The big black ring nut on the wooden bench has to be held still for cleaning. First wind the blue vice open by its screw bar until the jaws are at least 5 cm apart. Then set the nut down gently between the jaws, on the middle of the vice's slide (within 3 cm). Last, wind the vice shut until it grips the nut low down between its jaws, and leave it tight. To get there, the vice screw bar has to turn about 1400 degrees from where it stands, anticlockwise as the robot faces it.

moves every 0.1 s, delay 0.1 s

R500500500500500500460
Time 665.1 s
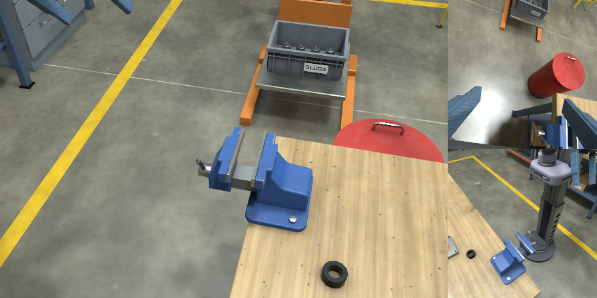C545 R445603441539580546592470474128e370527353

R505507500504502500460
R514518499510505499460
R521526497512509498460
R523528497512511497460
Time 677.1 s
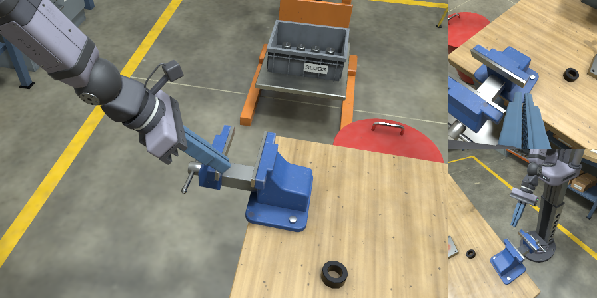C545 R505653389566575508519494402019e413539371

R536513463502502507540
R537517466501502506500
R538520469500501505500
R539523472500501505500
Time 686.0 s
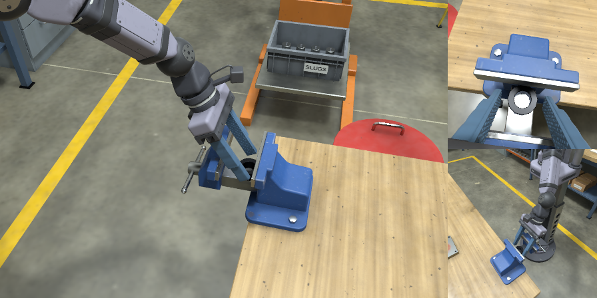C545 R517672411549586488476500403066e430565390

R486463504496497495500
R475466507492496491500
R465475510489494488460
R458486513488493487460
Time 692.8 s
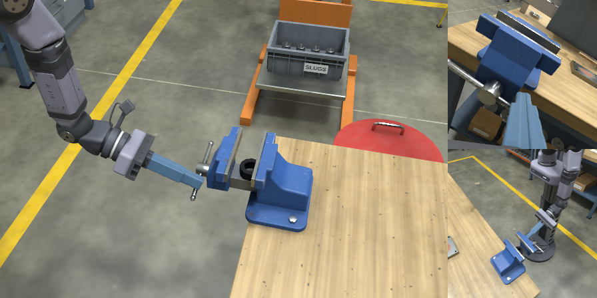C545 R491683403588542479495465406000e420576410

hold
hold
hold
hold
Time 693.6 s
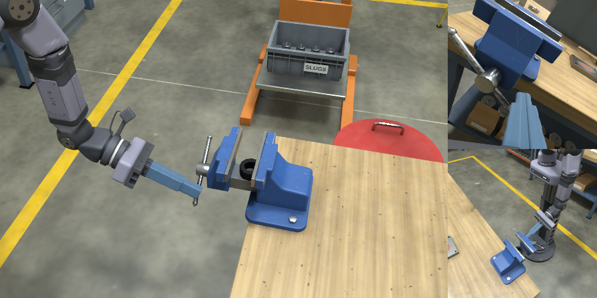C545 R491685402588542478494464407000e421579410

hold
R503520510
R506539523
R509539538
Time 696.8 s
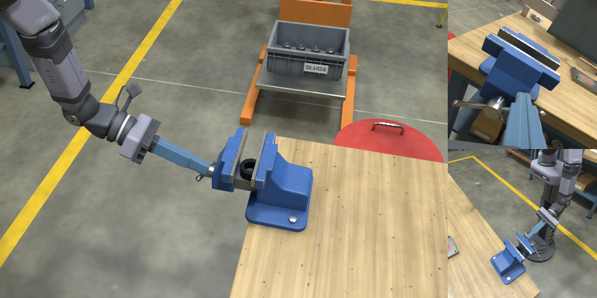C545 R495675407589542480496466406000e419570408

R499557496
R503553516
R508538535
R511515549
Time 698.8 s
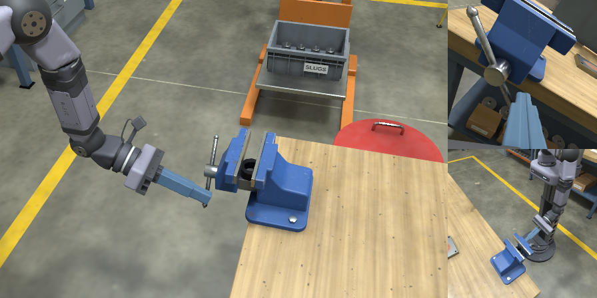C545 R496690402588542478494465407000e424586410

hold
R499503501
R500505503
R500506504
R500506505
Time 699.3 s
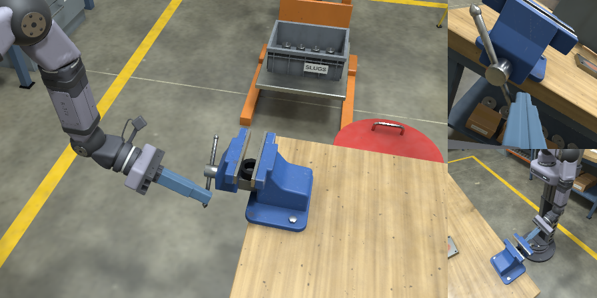C545 R496691403588542478494464407000e424586410

R500507504
R500507504
R500507505
R500508505
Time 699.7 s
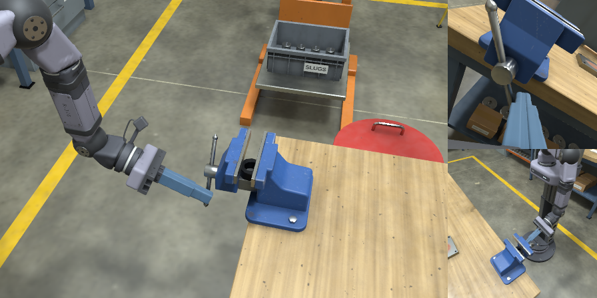C545 R496692404588541478493464407000e424588411

R501508505
R501509506
R501510507
R501511508
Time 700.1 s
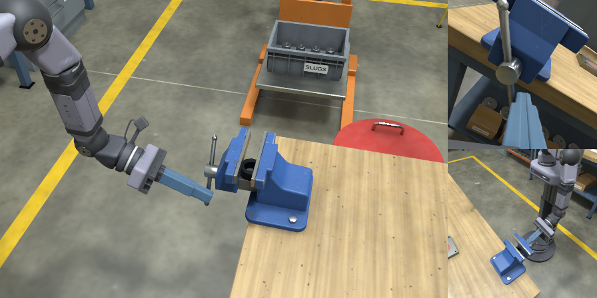C545 R496693405589541477493464407000e424590411

R502511508
R502512509
R503512510
R502502501500500500500
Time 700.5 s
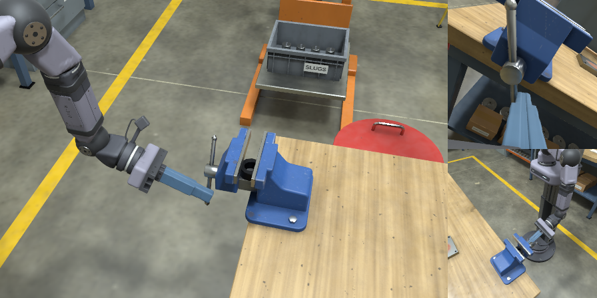C545 R497694407589540476491464407000e423592412

hold
hold
hold
hold
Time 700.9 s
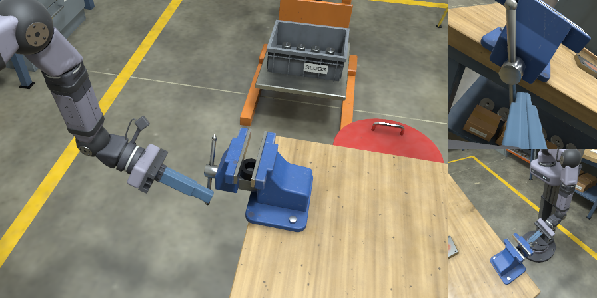C545 R497694406589539475490463408000e423592412

hold
R495500503
R486497502
R473491505
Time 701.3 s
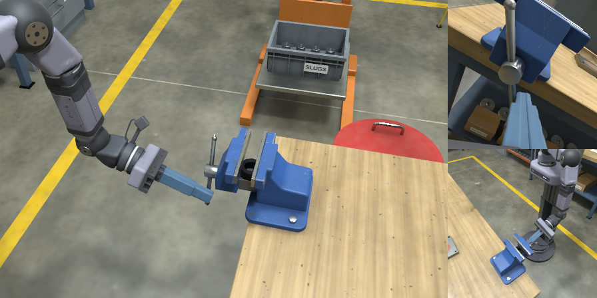C545 R496693406589539475490463407000e423591412

R464484507500499501540
R462476507500500500540
R463469507500500500540
R469467506500500500540
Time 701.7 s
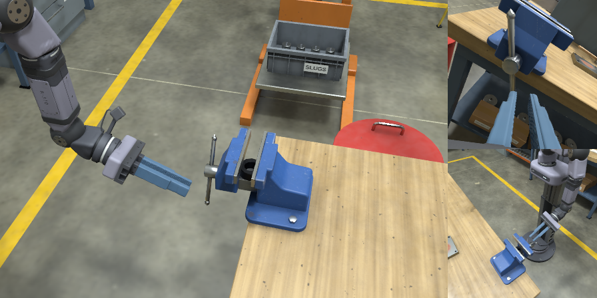C545 R482687408589540477492464407034e414583417

R477470504500501500540
R489483502500501500540
R498495501500501500540
R501500500499501500516
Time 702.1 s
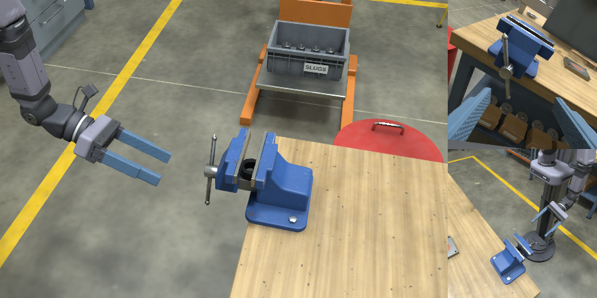C545 R472675410589540477492464407112e404571418

R500500500
R499500500500500500500
hold
hold
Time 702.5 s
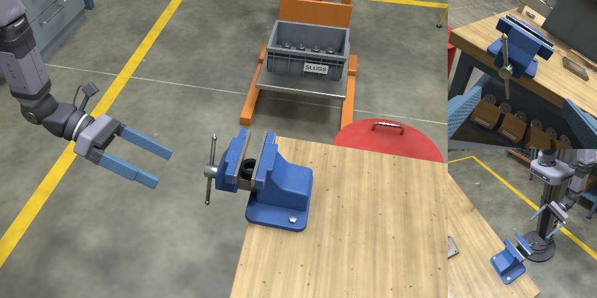C545 R472675410588540476491463407128e404571418

hold
hold
hold
hold
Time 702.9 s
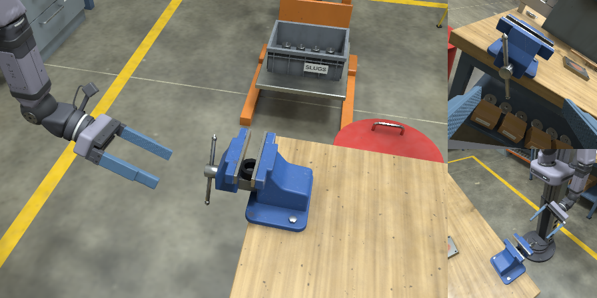C545 R472675411588540476491463407128e404571418

hold
hold
hold
hold
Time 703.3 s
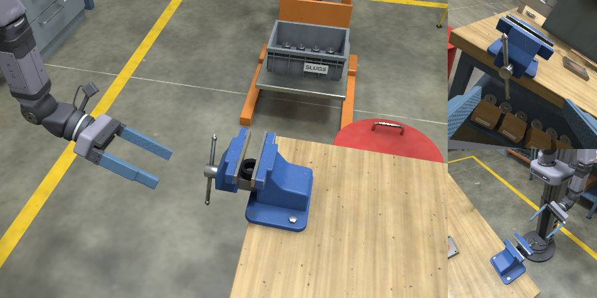C545 R472675410588540476491463407128e404571418

done
